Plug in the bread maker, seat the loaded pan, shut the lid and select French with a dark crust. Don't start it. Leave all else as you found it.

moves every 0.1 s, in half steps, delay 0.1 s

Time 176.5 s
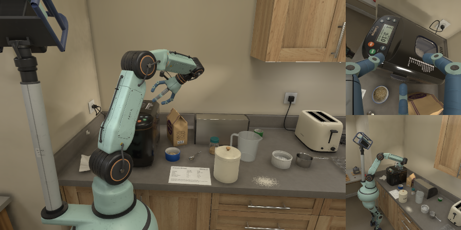C522 R476582519426566512516500599081t500452647i542524647m458524647e465530446

R461488487515474476500
R459492486515474476500
R457498486515476476500
R457500486517474476500
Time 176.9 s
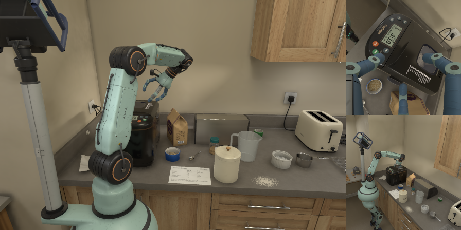C522 R467581516438578507496487599081t500452647i542524647m458524647e457525440

R458502484517474476500
R456502484515474476500
R456502484515476476500
R455502486515476476500
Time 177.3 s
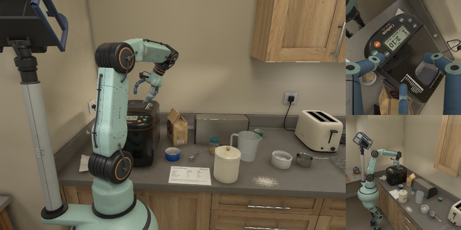C522 R458582513451587507474478594081t500452647i542524647m458524647e448522431

R456502484515474478500
R456502484515474478500
R458502484515476476500
R456502484517476476500
